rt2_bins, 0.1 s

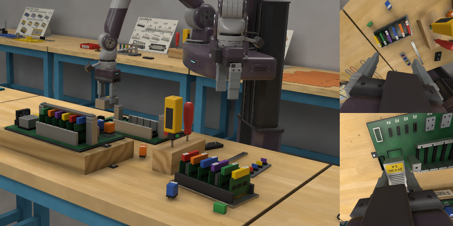R 438 -117 969, 0 0 -100, -67 74 0, 47. L 174 529 1137, 0 0 -100, 0 -100 0, 94. Base. Camera 624 1849 1415, -21 -95 -24, -98 21 4

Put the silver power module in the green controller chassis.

0 128 128 118 126 129 128 154 128 128 128 128 128 128 0 128 128 128
